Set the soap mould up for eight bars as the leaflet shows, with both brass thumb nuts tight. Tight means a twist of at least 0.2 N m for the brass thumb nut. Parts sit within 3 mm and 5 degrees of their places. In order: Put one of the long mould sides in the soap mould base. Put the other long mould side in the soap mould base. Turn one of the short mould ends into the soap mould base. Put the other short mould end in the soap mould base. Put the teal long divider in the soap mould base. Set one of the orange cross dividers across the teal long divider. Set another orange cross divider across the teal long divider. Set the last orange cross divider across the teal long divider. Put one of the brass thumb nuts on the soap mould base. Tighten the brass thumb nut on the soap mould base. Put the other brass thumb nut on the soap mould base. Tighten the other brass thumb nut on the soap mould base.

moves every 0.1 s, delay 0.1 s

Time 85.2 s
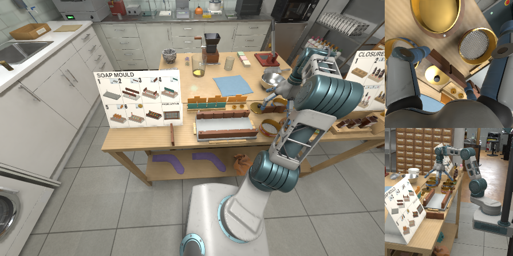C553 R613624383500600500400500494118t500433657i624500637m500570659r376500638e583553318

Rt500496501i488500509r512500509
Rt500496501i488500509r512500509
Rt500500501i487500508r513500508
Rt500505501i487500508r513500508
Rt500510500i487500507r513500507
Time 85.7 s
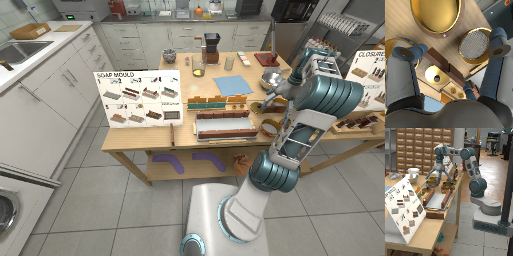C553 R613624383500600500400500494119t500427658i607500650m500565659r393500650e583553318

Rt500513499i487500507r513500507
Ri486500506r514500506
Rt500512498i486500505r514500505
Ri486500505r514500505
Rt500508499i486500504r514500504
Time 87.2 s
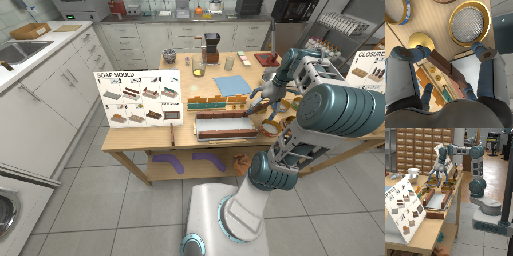C553 R584618377501598517414509450118t500435656i578500661m500571659r422500661e569546295

R444494489505475496500
R444495489502475496500
R444496490500476495500
R443497490498475495500
R443498489495475495500
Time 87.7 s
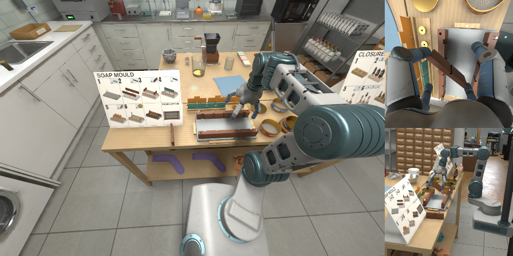C553 R554615371500598522446518418118t500435656i578500661m500571659r422500661e563547286

R444499489493475496500
R443499491491475497500
R444499491490475497500
R446500491490476498500
R450502491491477499500
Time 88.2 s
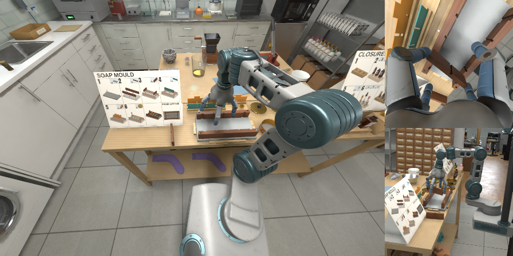C553 R524615365500600506490506401118t500435656i578500661m500571659r422500661e555546296

R465508494494484500500
R481514497497491501500
R493514499
R499511499
R500506500
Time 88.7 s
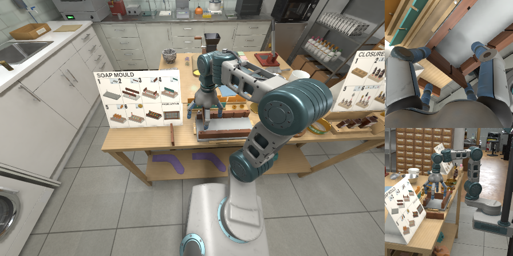C553 R513621363500600500506500400118t500435656i578500661m500571659r422500661e550546301

R501502500500500500500
R501501501
hold
R500500500
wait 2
Rt500494502i495500500r505500500
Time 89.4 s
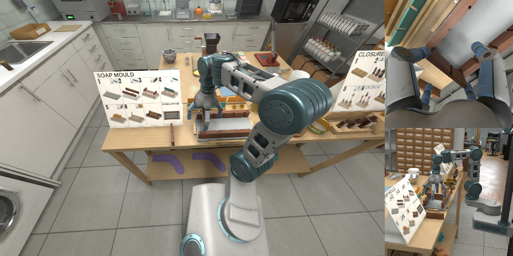C553 R514622363500600500506500400118t500435656i578500661m500571659r422500661e550546301

Rt500496503i485500502r515500502
hold
Rt500501502i485500501r514500501
Rt500505501i485500500r515500500
Rt500509500i486500500r514500500
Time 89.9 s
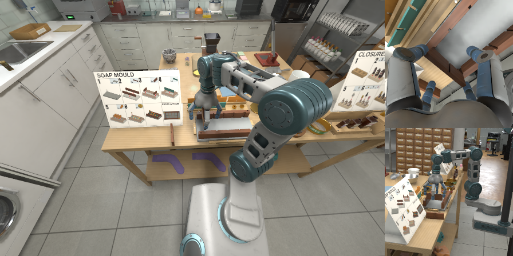C553 R514622363500600500506500400119t500427659i563500663m500565659r437500663e550546301

Rt500510499i486500499r514500499
Rt500508499i486500499r514500499
Ri486500498m500491500r514500498
Rt500504500i486500498m500489500r514500498
hold
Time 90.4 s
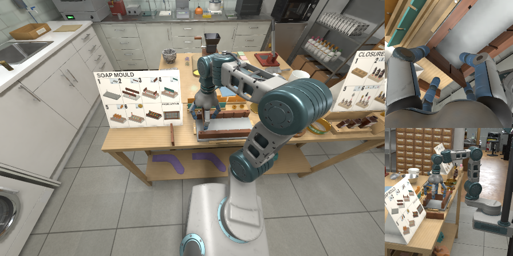C553 R514622363500600500506500400118t500431658i542500662m500568659r458500661e550546301

hold
Ri492500497r508500497
Ri493500500r507500500
Ri487500496r513500496
Ri487500495r513500495
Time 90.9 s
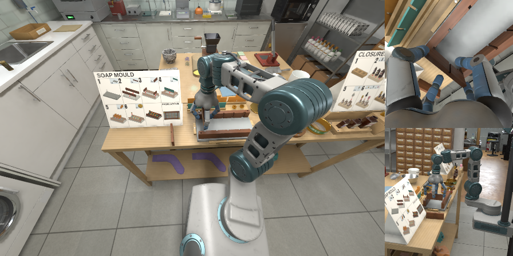C553 R514622363500600500506500400118t500430658i530500659m500567659r470500659e550546301

Ri487500495r513500495
Ri487500494r513500494
Ri488500494r512500494
Ri489500494r511500494
hold
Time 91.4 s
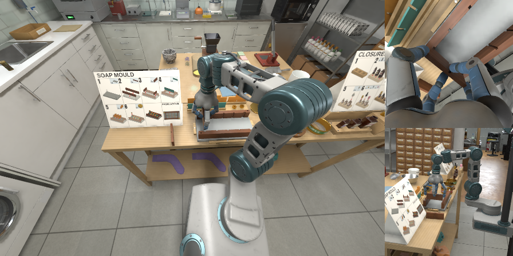C553 R514622363500600500506500400118t500430658i513500652m500567659r486500653e550546301

Ri489500494r511500494
hold
hold
R500501500500500499500
R500503499500500498500
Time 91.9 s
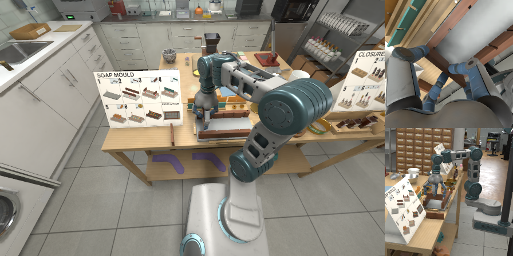C553 R514622363500600500506500400118t500430658i512500652m500567659r486500653e550546301

R500504499500500498500
R500504499500500498500
R500505500
R499507500
R500508500
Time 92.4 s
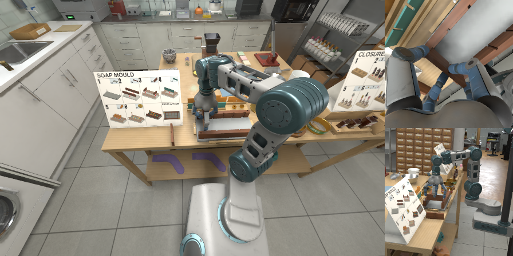C553 R514624363503600500506500400118t500430658i512500652m500567659r486500653e549546302

R500508500
R500506500
R500503500
hold
hold
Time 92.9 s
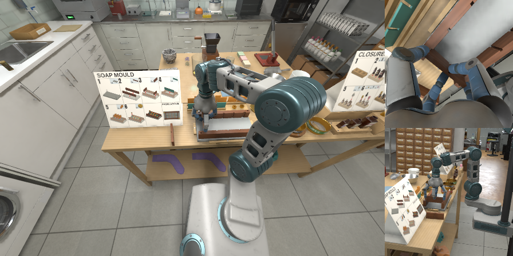C553 R513627363503600500506500400118t500430658i512500652m500567659r486500653e549546303

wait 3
Rt500494502m500500502
Rt500485498m500512498
Rt500480496m500514497
Rt500482496m500514497
Rt500490498m500514496
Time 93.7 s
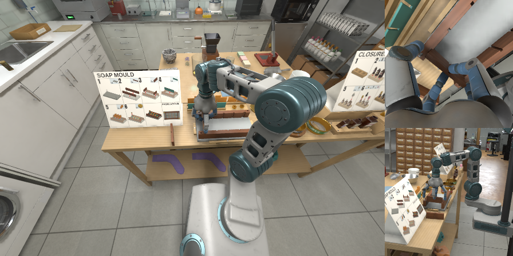C553 R513627363503600500506500400149t500412655i512500652m500579657r486500653e549546303

Rt500494500m500511497
Rt500494500m500509498
Rt500494499
hold
hold
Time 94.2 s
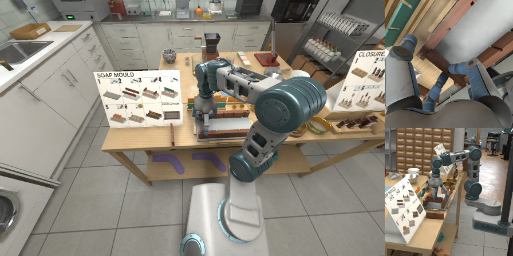C553 R513627363503600500506500400161t500402654i512500652m500591654r486500653e549546303

R500504500500500501500
R500508500
R501513500
R500516500500500501500
R500514499
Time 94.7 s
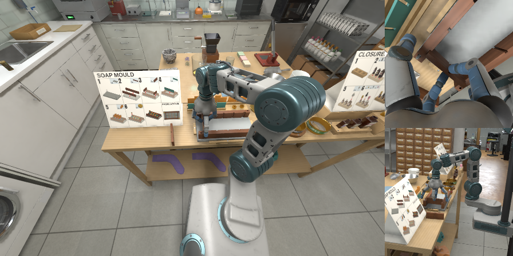C553 R514632363502600500506500400161t500401654i512500652m500591654r486500653e549546304

R500508500
R500504500500500500500
hold
R500501500
hold
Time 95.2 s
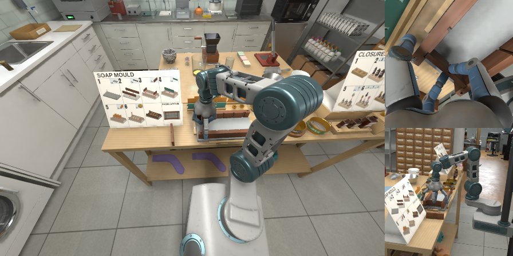C553 R513635363502600500506500400161t500401654i512500652m500591654r486500653e548546304

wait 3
Rt500497500i505500500m500496503r495500500
hold
Ri505500500m500497503r495500500
Ri505500499m500501501r495500499
Ri505500499m500501501r495500499
Ri505500499r495500499
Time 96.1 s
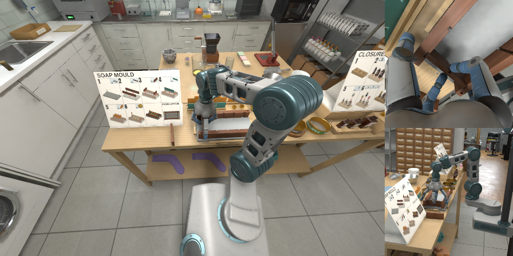C553 R513635363502600500506500400161t500398654i518500652m500589657r481500652e548546305

Ri505500499m500504499r495500499
Ri507500500m500506498r492500501
Ri510500503m500506498r490500503
Ri513500504m500505498r487500504
Rm500504499
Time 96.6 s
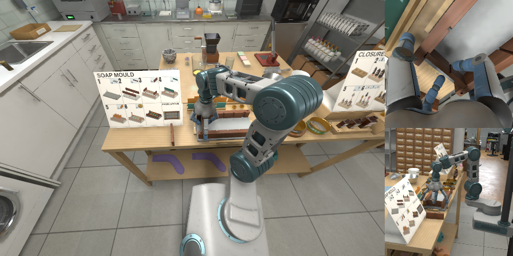C553 R513635363502600500506500400161t500398654i528500652m500595656r471500653e548546304

Ri508500503m500504499r493500503
R500499500t500513504i502500504m500489503r499500503
R500490499t500520504i501500503m500482503r500500502
R496480498501502501500i499500502m500483502r502500501
R483477494504508505500t500511500i496500500m500487500r504500500
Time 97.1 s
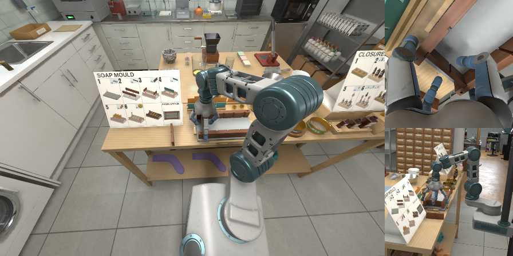C553 R513632362502600500506500400155t500412657i536500657m500586658r463500657e549546303

R468479489506514508500t500496500i495500500m500503500r504500500
R457484485507519511500t500495500i499500500m500503500r501500500
R451489484506522514500t500508501i491500497m500490501r508500497
R448494483504523515500t500506500i499500500m500495500r502500500
R447497483502523514500t500511500m500489500
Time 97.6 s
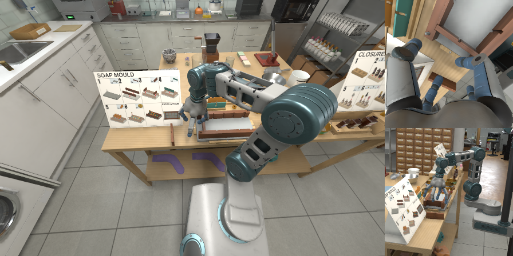C553 R493623356485598513474509404142t500418658i530500656m500579658r469500656e550546295

R449501483500522513500t500510499m500491499
R455505485499519512500t500511500m500490499r499500501
R472511491499512508500t500511500m500489500
R488514496t500512500m500488500
R498510500t500511500m500488500
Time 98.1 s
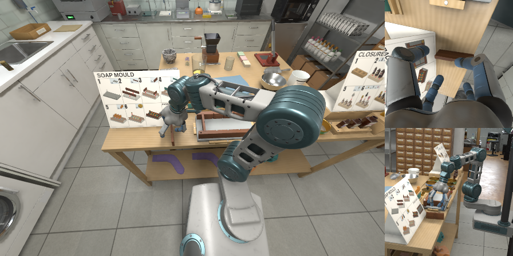C553 R472626349473594520444501417113t500433658i531500657m500566658r468500657e545546295

R501505500t500511500m500488500
Rt500512500m500488500
Rt500512500m500488500
Rt500512500m500488500
Rt500512500m500488500
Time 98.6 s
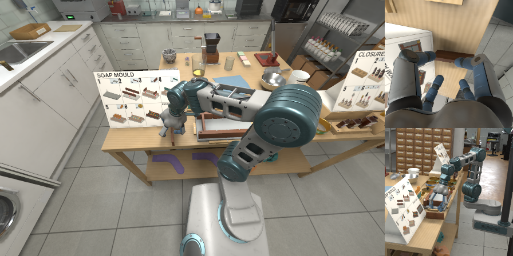C553 R471628349472594520444501417078t500452658i531500657m500548658r468500657e545546295

R500500500500501500500t500513500m500488500
Rt500507499i498500499m500493499r503500499
Rt500510496i485500494m500484495r516500494
Rt500504500i501500500m500495500r500500501
Rt500506499i493500498m500491498r507500498
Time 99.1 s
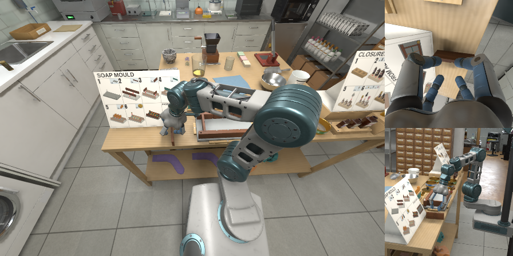C553 R471628349473594520444501417046t500467656i525500655m500532656r475500655e545546295

Rt500497502i508500503m500504502r492500503
R500506500t500500501m500502501
R500514500t500499501
R501520500
R501522500
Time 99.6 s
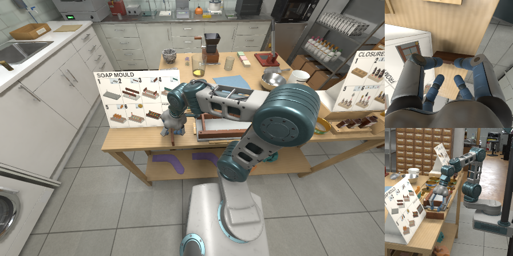C553 R471632349473594520444501417045t500468657i531500657m500532657r470500657e543546296

R501521500r499500500
R500518500
R500511500
R500504500
hold
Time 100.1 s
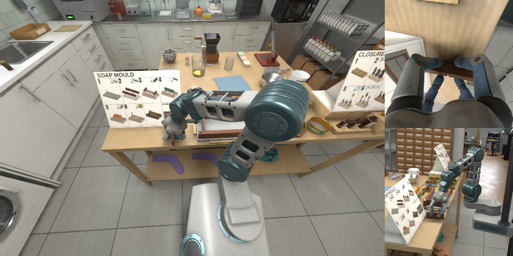C553 R471641349473594520444501417045t500468657i531500657m500532657r469500658e541546298

hold
Rt500502500i498500500m500499500r502500500
Rt500505500i495500500m500496500r505500500
hold
Rt500505500i495500500m500496500r505500500
Rt500505500i495500500m500496500r505500500
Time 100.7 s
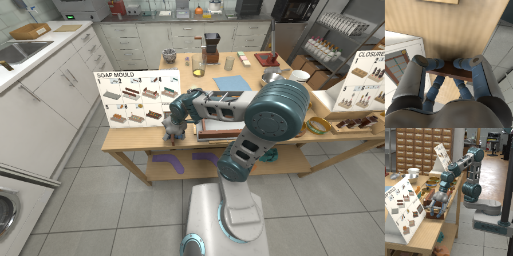C553 R471641349473594520444501417036t500473657i527500657m500528657r473500658e541546298

Rt500505500i495500500m500496500r505500500
Rt500505500i495500500m500496500r505500500
Rt500505500i495500500m500496500r505500500
Rt500505500i495500500m500496500r505500500
Rt500500499i495500500m500496501r501500500
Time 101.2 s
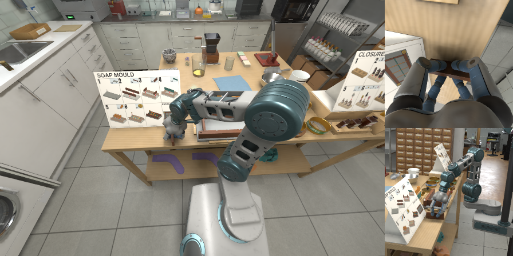C553 R471641349473594520444501417024t500480658i520500658m500523657r479500658e541546298

Rt500499500i501500500m500496501
Rt500507497i491500496m500492497r511500495
Rt500516493i479500489m500481489r523500488
Rt500523487i468500479m500471480r533500479
Rt500522487i468500479m500471480r532500479
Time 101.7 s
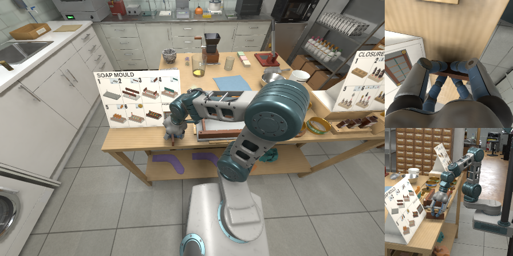C553 R471641349473594520444501417017t500483657i517500657m500519656r482500657e541546298

R500493500
R500484500t500520488i470500480m500472482
R501477500
R501474500
R506472501
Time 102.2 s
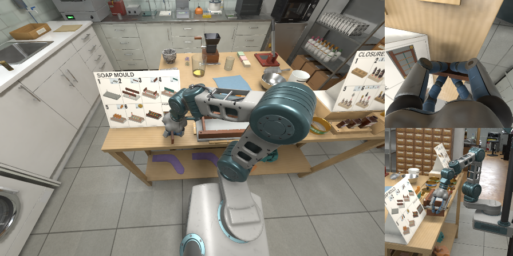C553 R472632349472594520444501417016t500483656i517500656m500518656r482500656e544546296

R514470503500500498500
R529474505500501497500
R543483507501502495500
R553490508502503494500
R556492508502503494500
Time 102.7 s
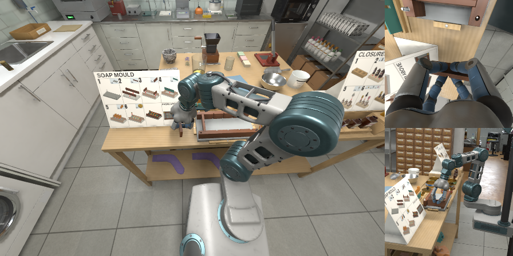C553 R489621352479595522442506419016t500483656i517500656m500518656r482500656e555548289

R557493509501503494500
R558494509501502495500
R558495509501502495500
R558495509501503496500i470499480r531499481
R557496509500503497500i470499480r531499481
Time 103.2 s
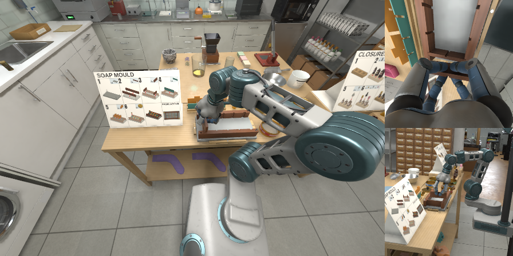C553 R520618357487596525439512422016t500483656i517500656m500518656r482500656e565550279

R557496509500502498500i470499480r531499481
R558497509500502499500t500520489i470499480r531499481
R558498509500502499500i470499479r531499480
R558499509499502500500i470498480r531498480
R557499509499502501500i470498479r531498480
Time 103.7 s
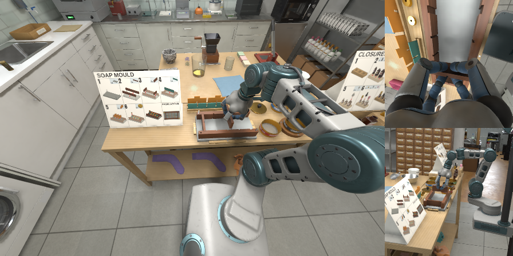C553 R550617362490596525437513424016t500483656i517500656m500518656r482500657e568548275

R556499509499502502500i470498480r531498480
R554499509499502502500i470498479r531498480
R542505507i470498479r531498480
R526513504500501500500i470498479r531498480
R511515501i470498479r531498480
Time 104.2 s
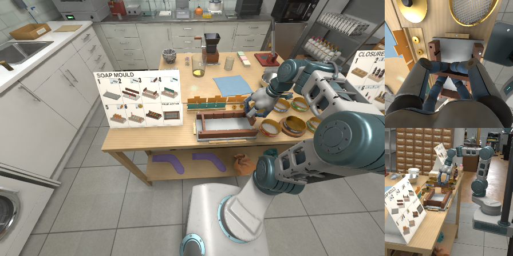C553 R574619366488596523435510425016t500483656i517500656m500518656r482500657e572546281

R504512500i470498479r531498480
R500507500i470498479r531498480
R499503500i470498479m500472481r531498480
R499501500i470498479r531498480
Ri470498479r531498480
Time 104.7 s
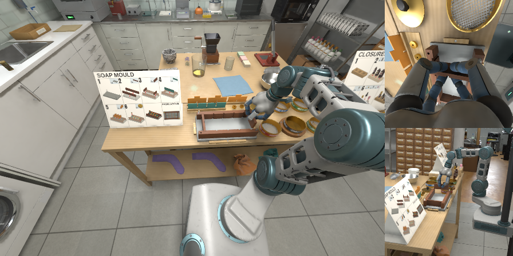C553 R575623366488596524434510425016t500483656i517500656m500518656r482500657e572546281

Ri470498480r530498481
R500500500i470498480r530497481
Ri470497479r531497480
Ri470497479r531497480
R500500500i470497479r531497480
Ri470497480r530497481
Ri470497479r530497480
R500501500i470497479r530497480
R500501500501500499500i470497479r531497480
R499502501501500498500i470497480r530497481
R499502501501500498500i470497480r530497481
R499503501501500498500i470497479r530497480
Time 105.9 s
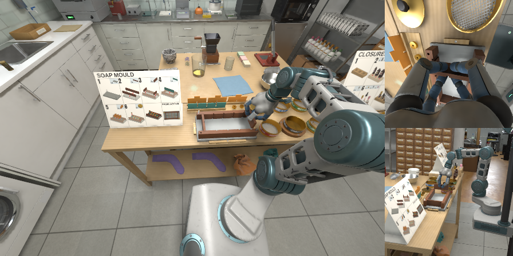C553 R575623366490596525434512426016t500483656i517500656m500518656r483500657e571546281

R500504500501500498500i470497479r530497480
R499505500i470497479r530497480
R500506500501500499500i470497480r530497481
R500505500i470497480r530497481
Ri470497479r530497480
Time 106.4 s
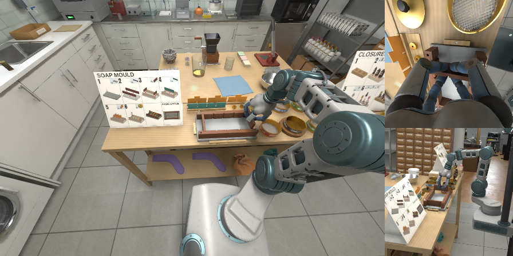C553 R575626366492596526435515426016t500483656i517500656m500518656r483500657e571546280

Ri470497479r530497480
R500500500i470497479r530497480
Ri470497479r530497480
Ri470497479r530496480
Ri470497479r530496480
Ri470496479r530496480
Ri470496479r530496480
Ri470496479r530496480
Ri470496479r530496480
R501504500i470496479r530496480
R501510500i470496479r530496480
R501516500t500521488i470496479m500473482r530496480
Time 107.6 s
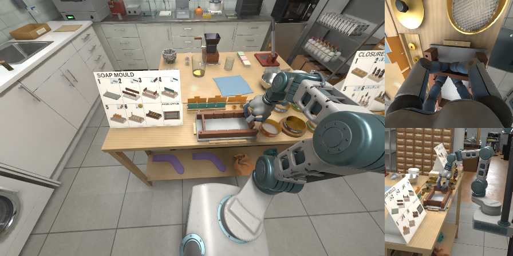C553 R575628367492596526435515426016t500483656i517500656m500518656r483500656e571546281

R500519500i470496479r530496480
R500517500i470496479r530496480
R500513499i470496479r530496480
R500508499i470496479r530496480
Ri470496479r530496480
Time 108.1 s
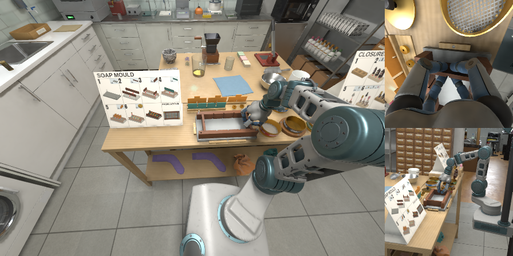C553 R575636366492596526435515426016t500483656i517500656m500518656r483500656e572546283

Ri470496479r530496480
R500501500i470496479r530496480
Ri470496479r530496480
Ri470496479r530496480
Ri470496479r530496480
Ri470496479r530496480
Ri470496479r530496480
Ri470496479r530496480
Rt500519489i472497482m500475484r528497483
Rt500509496i487498493m500488494r513498494
Rt500499500i501500500m500501500r499500500
Rt500497500i503500500m500503500r497500500
Rt500496500i504500500m500504500r496500500
Rt500488500i512500500m500512500r488500500
Rt500486501i514500501m500514501r487500500
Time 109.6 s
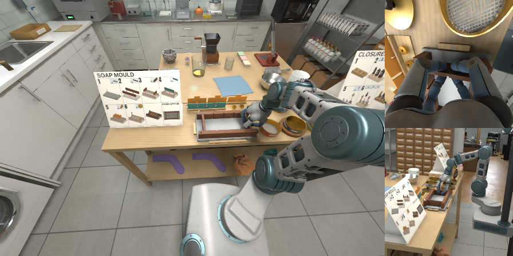C553 R575636366492596526435515426027t500477657i522500657m500523656r477500657e572546283

Rt500490500m500511501
Rt500497500i505500500m500503501r496500500
hold
Ri499500500
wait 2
R500493501
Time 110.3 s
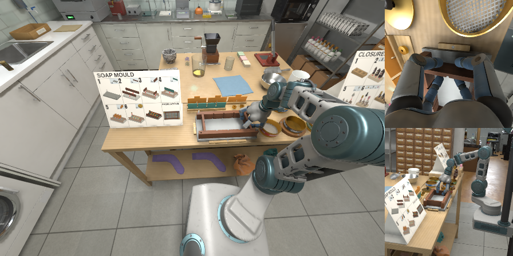C553 R575637366492596526435515426045t500468657i532500657m500532657r468500657e572546283

R499484501499501500500
R491478506499508502500
R479478513499518505500
R469481520499525507500
R462485523499529508500
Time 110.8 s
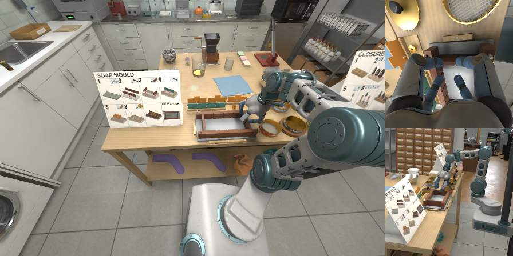C553 R569627372493596527419510443044t500469657i547500661m500532657r468500657e568546284

R453488523498530509500i483500496
R440489521497531512500i466500494
R495498499501503500500t500491500i464500492m500509500r492500500 B500500500
Ri461500490
Ri462500488
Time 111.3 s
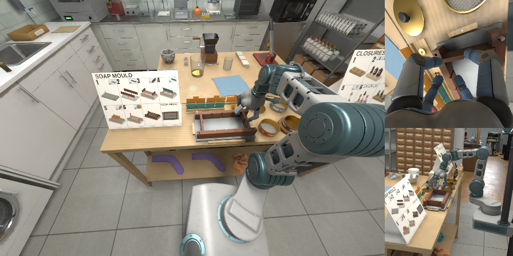C553 R566624376497595530412512454056t500462657i538500657m500537657r463500657e567546287

Ri496500498r496500500
R503500500i510500503
R501500500499502501500t500504500i506500505m500495500r504500500
R495499503499506502500t500511500i496500503m500488500r511500500
R487497508499511504500i493500502r511500500
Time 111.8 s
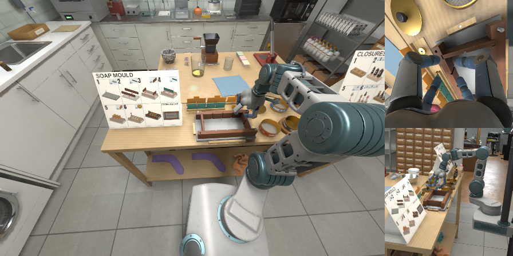C553 R566623377496596529409508460054t500463657i533500656m500537657r463500657e566546288

R475494514499517507500t500511500i496500501m500489500r511500500
R466491519499524509500t500504500i497500500m500495500r504500500
R460491522498528510500t500504500i497500500m500496500r504500500
R458492523497529511500t500503499i492500498m500493498r507500498
R458493523497529511500t500501500i498500500m500499500r502500500
